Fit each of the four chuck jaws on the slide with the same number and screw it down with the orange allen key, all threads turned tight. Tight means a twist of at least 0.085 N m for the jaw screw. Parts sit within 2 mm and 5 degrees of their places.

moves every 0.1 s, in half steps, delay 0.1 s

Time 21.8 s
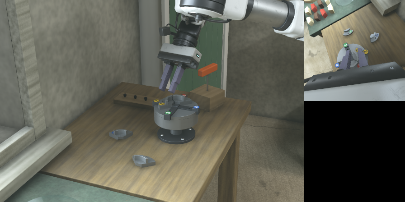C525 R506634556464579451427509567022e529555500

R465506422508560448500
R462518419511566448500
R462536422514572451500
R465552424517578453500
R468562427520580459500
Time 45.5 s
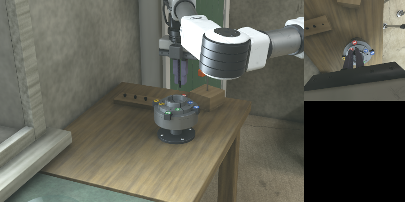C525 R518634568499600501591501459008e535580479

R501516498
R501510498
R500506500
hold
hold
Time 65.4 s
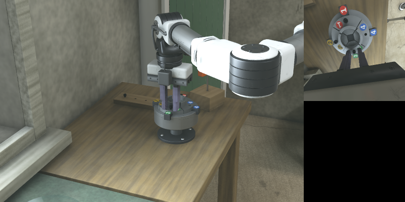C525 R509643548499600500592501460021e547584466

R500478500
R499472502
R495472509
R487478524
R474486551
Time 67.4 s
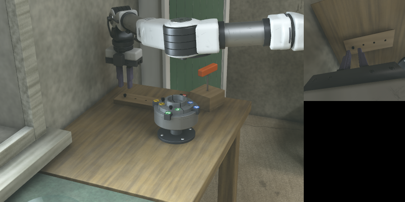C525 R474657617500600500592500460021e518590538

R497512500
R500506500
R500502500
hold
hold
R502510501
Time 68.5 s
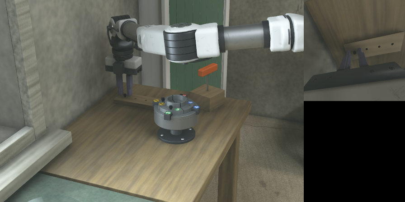C525 R474663618500600501592500460021e518594539

R500502500
R500502500500500500478
hold
hold
hold
hold
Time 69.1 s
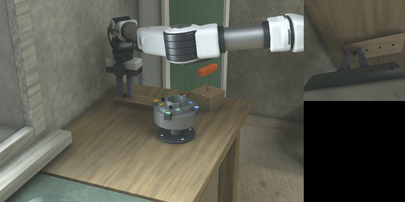C525 R474664618500600501592500460017e518594539

hold
hold
hold
R500494500
R500486500
R500478500
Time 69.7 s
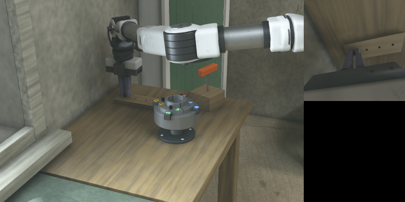C525 R474662618500600501592501460008e518593539

R501474498500502500500
R506466490500512500500
R517460478500526500500
R536454449500542500500
R554454425500554500500
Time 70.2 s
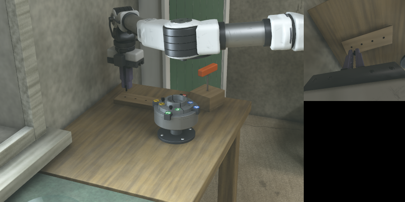C525 R478653612499600501583501444008e518588530

R565454413498560499500e509478392
R567458410500562497500e517482393
R569458409500562497500e524484396
R570458407498564499500
R570458407498564499500
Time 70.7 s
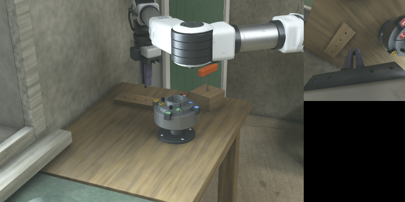C525 R496641589499600501539502408008e523582501

R569458409498562499500
R569464409498562499500
R570472407500564497500
R571482406500562497500
R569494409498558499500
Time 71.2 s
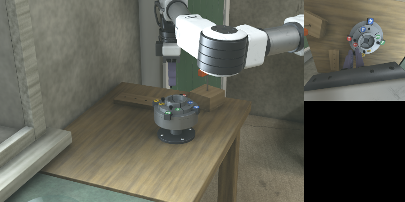C525 R515633564499600501482501402008e538579476

R552506431498544499500
R532514457498528499500
R516518479500514500500
R505516494
R501510498
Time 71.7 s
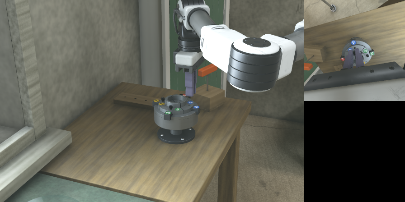C525 R524636553499600501460500409008e547581466

R498504499
R498502499
hold
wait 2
R500502500
R500506500
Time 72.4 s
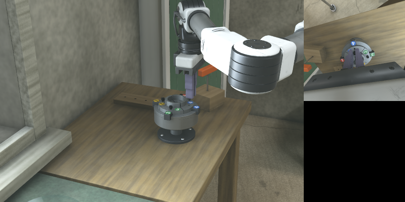C525 R523637553499600501460500408008e548582466

R500510500
R500512500
R500512500
R500512500
R500512500
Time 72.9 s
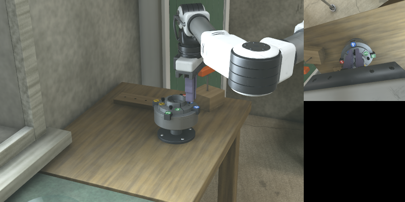C525 R523640553499600501460500408008e547583466

R500512500e499510502
R500512500
R500510500
R500510500
R500508500
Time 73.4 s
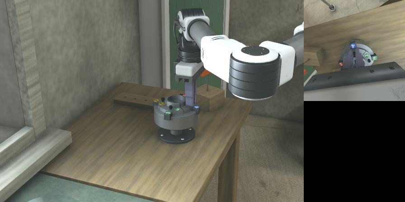C525 R523643553499600501460500408009e548585465

hold
hold
R500502500500500500513
hold
hold
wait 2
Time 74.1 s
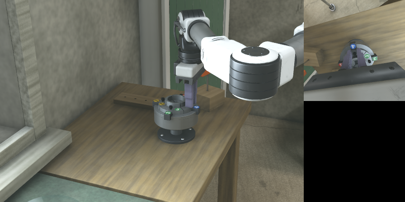C525 R523643553499600501460500408021e548585465

R500500500
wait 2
R500494500
R500486500
R500478500
R499472502500498500518
R502472510498490499500
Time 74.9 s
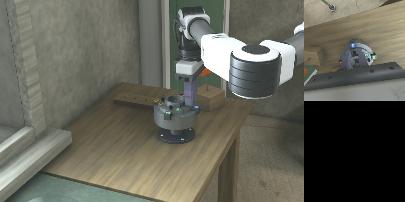C525 R523640553499600501460500408021e547583466

R507472522498478499500
R519476554500458500500
R530478587500440500500e436484574
R536482608500430500500
R538484612500426500500
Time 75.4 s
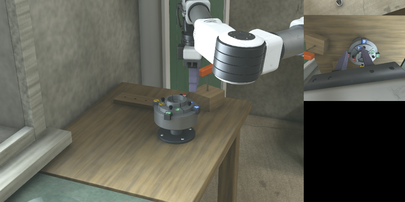C525 R528633567499600500495500400039e534578480

R539486614500424500500
R538486612500422500500
R536488611502424501500
R536492602502432501500
R525502572502452501500
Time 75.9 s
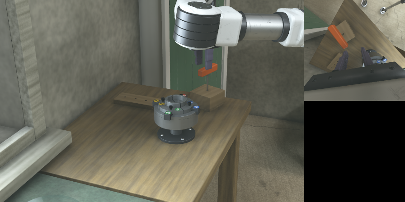C525 R538629598499600500560500420039e521570512

R513510540502474501500
R504514517
R502512504501498498500
R501508498
R498504499500500500500
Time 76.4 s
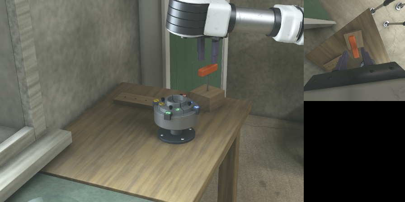C525 R541632606499600500573501432039e520571518

hold
R500500500
hold
hold
R502520501
R502542501
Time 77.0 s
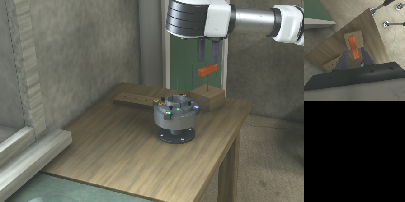C525 R541633606499600500573501432039e519571518

R502556501
R502558501501500498500
R502554501
R502546501
R502532501
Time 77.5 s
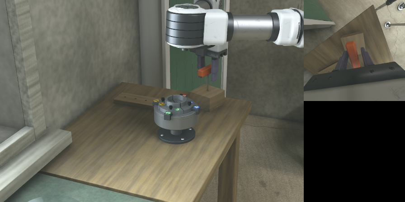C525 R541648607500600501573501432039e519578519

R500520500
hold
hold
R500500500500500500460
hold
